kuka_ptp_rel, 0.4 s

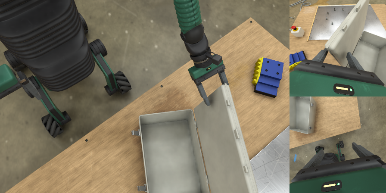R joints -5 36 -2 124 4 20 -1, 412 -178 519, 0 0 -100, 0 -100 0, 110. L joints 27 97 6 62 -35 -21 -4, 655 388 290, 68 4 -73, -13 -98 -17, 73. Torso joints 478. Base. Camera 814 -33 1163, -33 22 -92, 57 82 -1

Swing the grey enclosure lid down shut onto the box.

R: PTP_REL {A1 -0.09, A2 0.00, A3 -0.04, A4 -0.03, A5 -0.01, A6 0.04, A7 0.07}
L: PTP_REL {A1 -8.70, A2 -5.57, A3 -8.67, A4 15.31, A5 8.44, A6 -13.20, A7 -13.45}
L: GRIP(58.3)
